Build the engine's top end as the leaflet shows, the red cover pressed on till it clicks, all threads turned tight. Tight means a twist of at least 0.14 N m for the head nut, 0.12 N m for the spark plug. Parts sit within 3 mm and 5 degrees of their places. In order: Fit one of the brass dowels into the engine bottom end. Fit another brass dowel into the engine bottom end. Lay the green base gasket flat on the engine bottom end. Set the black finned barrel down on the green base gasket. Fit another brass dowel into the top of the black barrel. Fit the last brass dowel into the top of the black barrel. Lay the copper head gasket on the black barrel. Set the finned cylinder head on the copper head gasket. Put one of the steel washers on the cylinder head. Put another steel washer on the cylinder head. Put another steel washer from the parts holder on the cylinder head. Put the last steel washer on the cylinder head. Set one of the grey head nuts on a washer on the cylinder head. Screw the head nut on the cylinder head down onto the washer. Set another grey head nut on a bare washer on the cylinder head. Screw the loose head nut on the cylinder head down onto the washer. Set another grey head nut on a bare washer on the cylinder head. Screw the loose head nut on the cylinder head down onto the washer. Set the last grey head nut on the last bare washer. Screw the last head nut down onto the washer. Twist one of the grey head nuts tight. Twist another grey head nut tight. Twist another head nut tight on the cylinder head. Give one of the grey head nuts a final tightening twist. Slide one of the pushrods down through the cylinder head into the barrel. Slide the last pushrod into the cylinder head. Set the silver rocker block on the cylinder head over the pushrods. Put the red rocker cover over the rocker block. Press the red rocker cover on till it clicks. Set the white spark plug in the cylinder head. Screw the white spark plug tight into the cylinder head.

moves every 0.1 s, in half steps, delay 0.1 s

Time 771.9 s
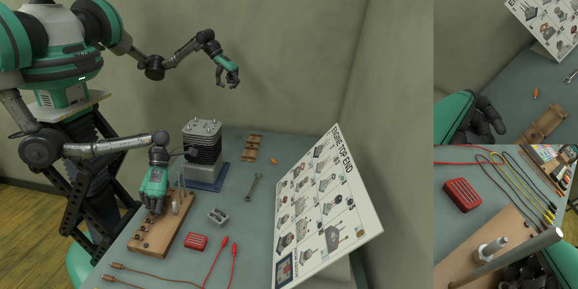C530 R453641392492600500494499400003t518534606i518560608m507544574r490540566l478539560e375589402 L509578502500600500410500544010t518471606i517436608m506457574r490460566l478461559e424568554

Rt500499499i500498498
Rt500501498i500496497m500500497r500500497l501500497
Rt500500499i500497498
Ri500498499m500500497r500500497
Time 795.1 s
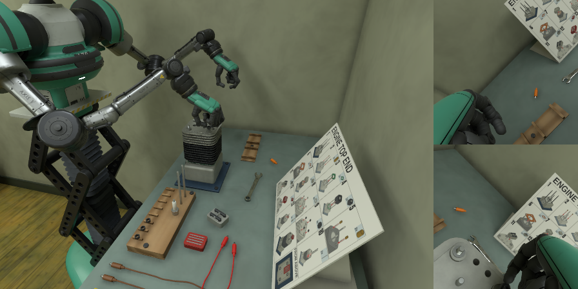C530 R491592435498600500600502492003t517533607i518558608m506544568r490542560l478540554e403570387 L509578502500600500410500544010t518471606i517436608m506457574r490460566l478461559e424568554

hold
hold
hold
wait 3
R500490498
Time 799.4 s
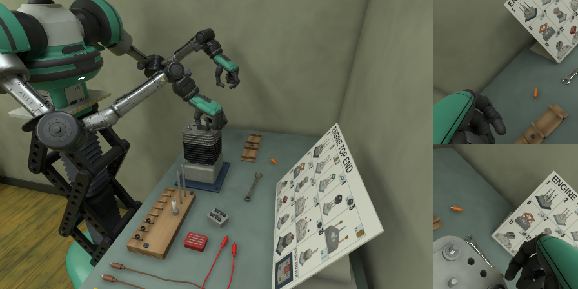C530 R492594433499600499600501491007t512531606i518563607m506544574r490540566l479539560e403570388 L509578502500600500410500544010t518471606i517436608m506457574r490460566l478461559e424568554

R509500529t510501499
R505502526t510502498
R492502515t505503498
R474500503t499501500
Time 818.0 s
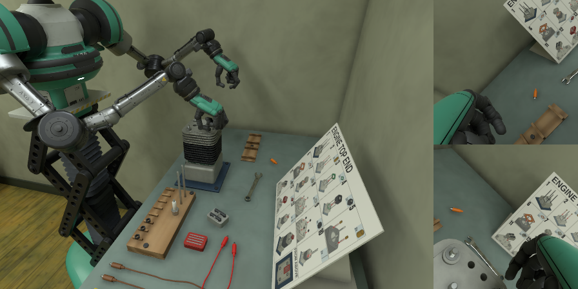C530 R493594433499600499600500491007t509531606i518563608m506544574r490540566l479539560e404570389 L509578501500600500410500544010t518471606i517436608m506457574r490460566l478461559e424568554

R471500533t516499500
R463500530t517498501
R469496526t517495501
R479494524t517492502
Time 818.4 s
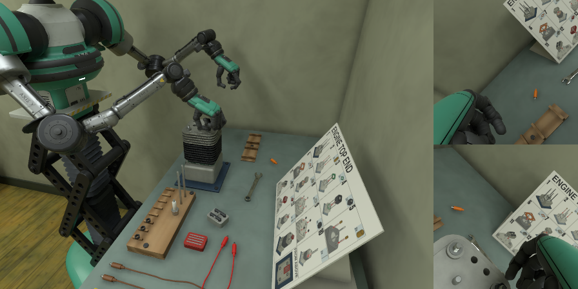C530 R490595435499600501600501492004t516534606i518563608m506544574r490540566l479539560e401572388 L510578501499600500410499544010t518471606i517436608m506457574r490460566l478461559e424568554

R496496498t500498500
R502500484t493500500i500498499
R503502475t492501501i500499500
R500502478
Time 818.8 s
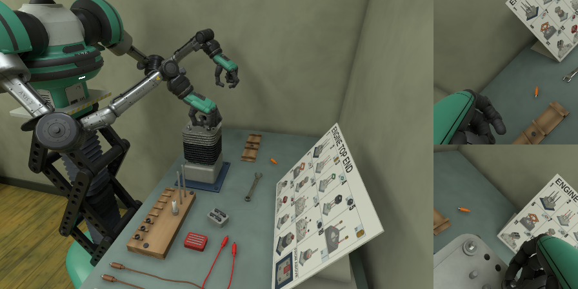C530 R488594436500600499600500492007t522531606i518563608m506544574r490540566l479539560e401572388 L508578504500600499410500544010t518471606i517436608m506457574r490460566l478461559e423568554

R497502474
R493500471
R500502466
R516504460
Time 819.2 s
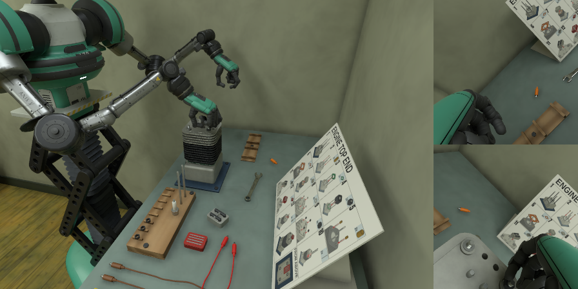C530 R488594436500600500600500494007t518531607i519563608m506544574r490540566l479539560e400572386 L509578504500600499410500544010t518471606i517436608m506457574r490460566l478461559e424568554

R528504461
R532500464
R520500496
R505498511
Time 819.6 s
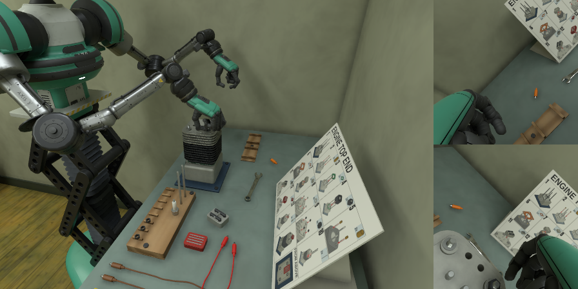C530 R492594430499600500600501492006t518531607i518562608m506544574r490540566l479539560e401571386 L509578502500600500410500544010t518471606i517436608m506457574r490460566l478461559e424568554

R496498521e504498502
R494498521
R496500523
R499498526t505499500
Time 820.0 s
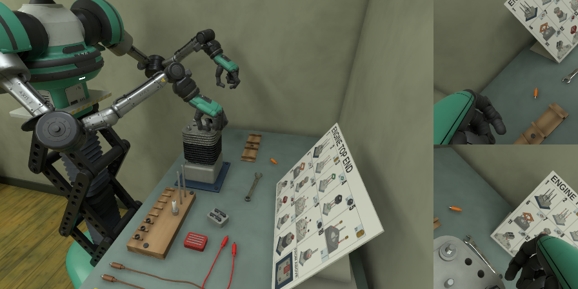C530 R493594432499600499600500491005t513532606i518562608m506544574r490540566l479539560e403570387 L509578502500600500410500544010t518471606i517436608m506457574r490460566l478461559e424568554

R501498530t508498500
R505498532t510498500
R496498533t512499500
R484500534t514500500
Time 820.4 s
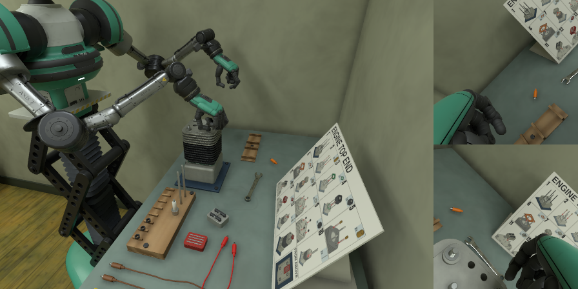C530 R494594433499600499600501491007t509531606i518562608m506544574r490540566l479539560e404570388 L509578501500600500410500544010t518471606i517436608m506457574r490460566l478461559e424568554

R471500533t516500500
R463498530t517498501
R467496528t517495502
R479494524t517493502
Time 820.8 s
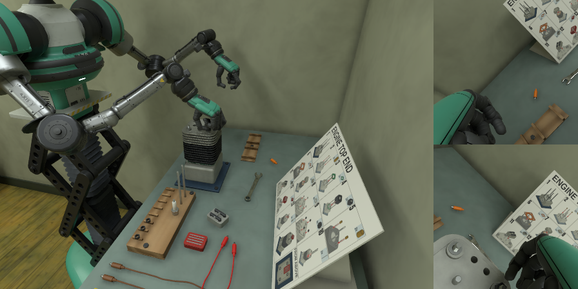C530 R490595435499600501600501492005t518533606i518563608m506544574r490540566l479539560e401572388 L510578501499600500410500544010t518471606i517436608m506457574r490460566l478461559e424568554

R496496496t499499501
R504500481t493500500
R504502477t492501500
R500502478
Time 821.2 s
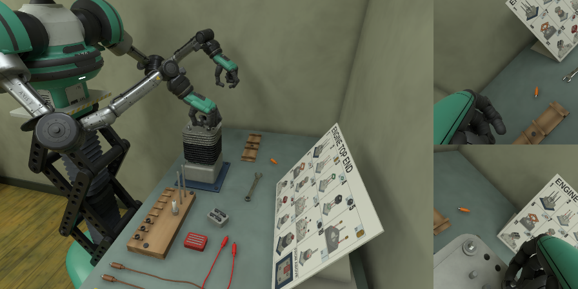C530 R488594436500600500600500492007t522531607i518562608m506544574r490540566l479539560e401572387 L508578504500600499410500544010t518471606i517436608m506457574r490460566l478461559e423568554

R495502474t498500500
R493502471
R502502464i499501501
R516502460
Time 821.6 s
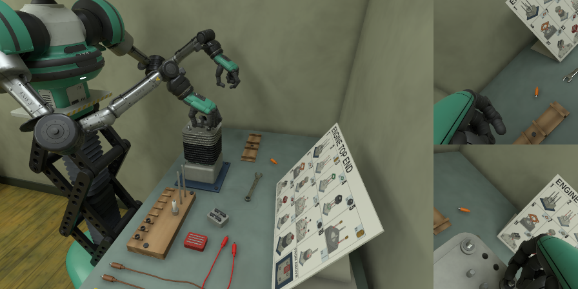C530 R488594436500600500600500494007t518531606i519563608m506544574r490540566l479539560e400572386 L509578504500600499410500544010t518471606i517436608m506457574r490460566l478461559e424568554

R528502461
R534502464
R519502494i499501500
R503500510
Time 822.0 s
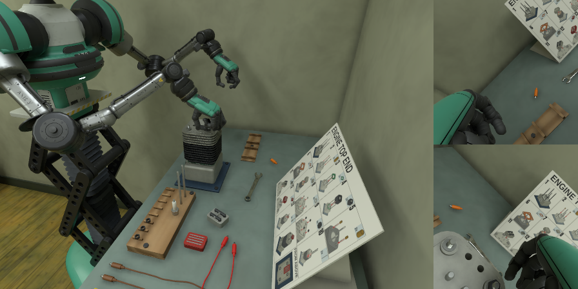C530 R492594430499600499600501492007t518531606i518563608m506544574r490540566l479539560e402570386 L509578502500600500410500544010t518471606i517436608m506457574r490460566l478461559e424568554

R496498517
hold
hold
hold
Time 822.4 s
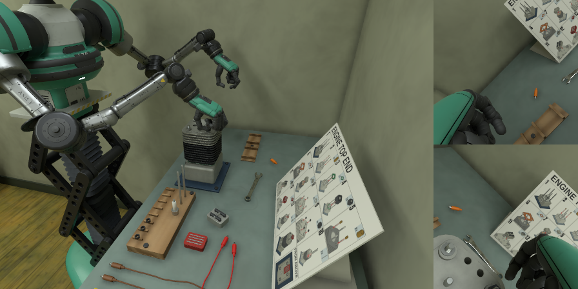C530 R493594432499600499600500491006t515532606i518563608m506544574r490540566l479539560e402570387 L509578502500600499410500544010t518471606i517436608m506457574r490460566l478461559e424568554

R497498512t504499500
R496498521
R499498526t505499501
R501498530
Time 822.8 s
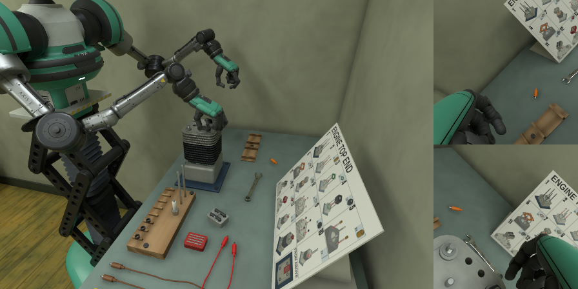C530 R493594432500600499600500491006t514532606i518563608m506544574r490540566l479539560e402570387 L509578502500600500410500544010t518471606i517436608m506457574r490460566l478461559e424568554

R504498532t509499501
R504500534t511499500
R494500535t514500500
R482500534t516500499
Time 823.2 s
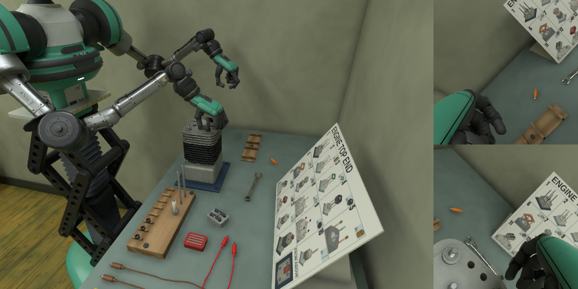C530 R493594433500600499600500491007t509531607i518563608m506544574r490540566l479539560e403570389 L508578501500600500410500544010t518471606i517436608m506457574r490460566l478461559e424568554

R480500522t517500499
R483498510t518498500
R487496509t518497501
Rt515496501
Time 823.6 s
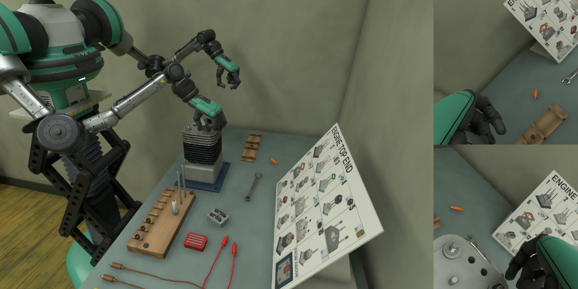C530 R492595432499600500600501491003t514535605i518563608m506544574r490540566l479539560e402571387 L509578501500600500410500544010t518471606i517436608m506457574r490460566l478461559e424568554

Rt513495501
Rt513494501
R493494525t512492502i500501500
R496492515t512491502
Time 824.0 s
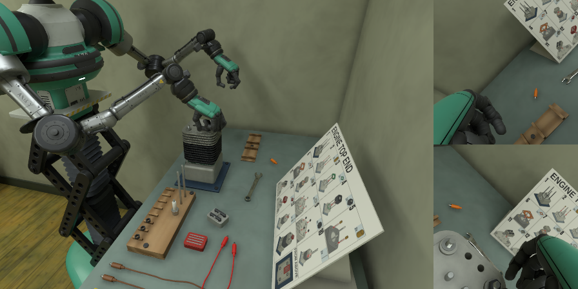C530 R492595431499600499600501491003t518535604i518563608m506544574r490540566l479539560e401571387 L509578502500600500410500544010t518471606i517436608m506457574r490460566l478461559e424568554

R496490504500500500500e503492492
R500480484t496500501
R493474475498500500500t490503500
R471490455500494500500
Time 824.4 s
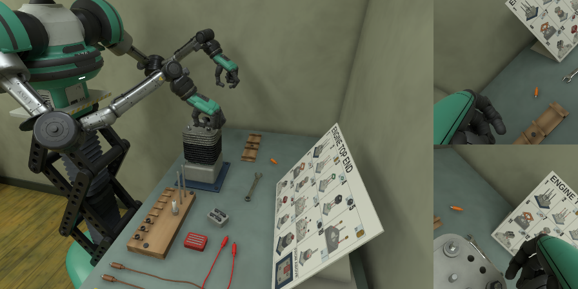C530 R491592432499600499600501491012t528527607i518564608m506544574r490540566l479539560e402570385 L508578504500600499410500544010t518471606i517436608m506457574r490460566l478461559e423568554

R449514435500492500500t494503499
R435528425500492500500
R433530425500490500500t498501500
R435532425500490500500
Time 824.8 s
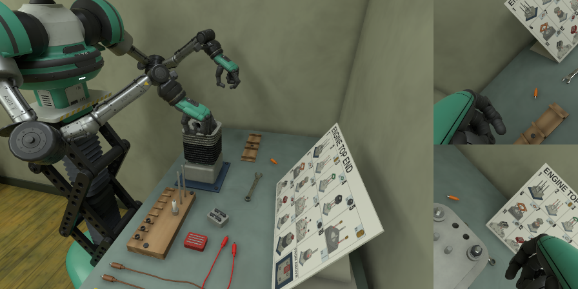C530 R482594420500600499600500495008t518530606i518564608m506544574r490540566l479539560e392572375 L509578502500600500410500544010t518471606i517436608m506457574r490460566l478461559e424568554

R437534422500492502500
R439536422500492502500
R443540422500492500500
R447544423500492500500
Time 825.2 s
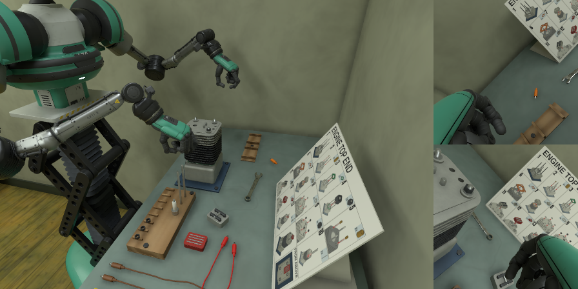C530 R468600404500600499600500502008t517531607i518564608m506544574r490540566l479539560e373572362 L509578502500600499410500544010t518471606i517436608m506457574r490460566l478461559e424568554

R449550425500492502500e422460450
R452560429500492502500e431458457
R455568435500490500500
R456576445500488500500
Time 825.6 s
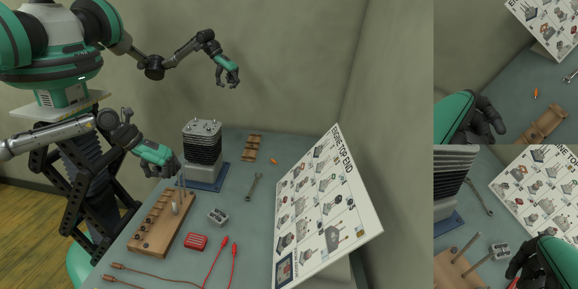C530 R457611389499600499600501508008t517531607i518564608m506544574r490540566l479539560e357564352 L509578502500600499410500544010t518471606i517436608m506457574r490460566l478461559e424568554

R457578454500486500500
R460574464500486500500
R467564473500488500500
R476548481500490500500
